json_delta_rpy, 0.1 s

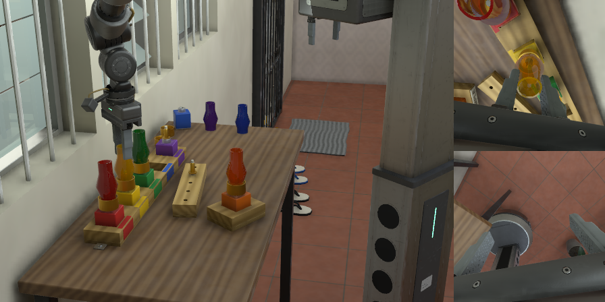R 515 -367 1057, 0 0 -100, 0 -100 0, 110. L 303 561 959, 0 0 -100, 99 -10 0, 30. Base. Camera -908 1288 1511, 70 -61 -37, -65 -76 -1

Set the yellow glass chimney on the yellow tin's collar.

{"left": {"position": {"x": -0.2, "y": 0.1, "z": 0.5}, "rotation": {"roll": 0.0, "pitch": 0.0, "yaw": -0.8}, "grip": 0.19}}
